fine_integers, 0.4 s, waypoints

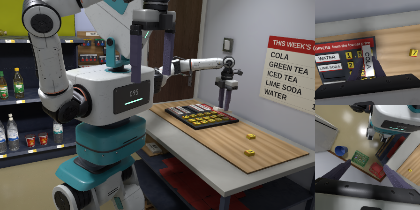R 340 -153 424, 0 0 -100, 0 100 0, 128. L 230 690 95, 1 2 -100, 92 -39 0, 35. Base. Camera 784 -757 584, -54 78 -31, 81 58 5
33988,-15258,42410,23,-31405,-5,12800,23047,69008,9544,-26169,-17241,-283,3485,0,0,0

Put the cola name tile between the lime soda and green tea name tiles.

33987,-15288,42400,19,-31413,-12,12800,13932,69069,9319,-18453,-23837,350,0,-10,-3,-3
